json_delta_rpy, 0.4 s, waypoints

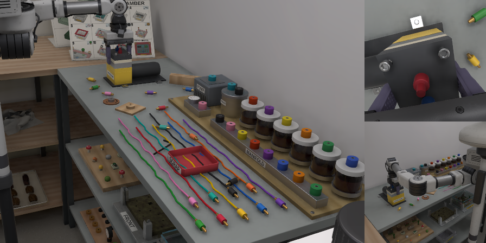R 720 232 93, 0 0 -100, -99 15 0, 74. Base. Camera -174 -1436 680, 54 73 -41, 82 -58 5

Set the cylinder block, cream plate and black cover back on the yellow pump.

{"arm": {"position": {"x": -0.1, "y": 0.0, "z": 1.0}, "rotation": {"roll": 0.0, "pitch": 0.0, "yaw": -0.1}, "grip": 0.82}}
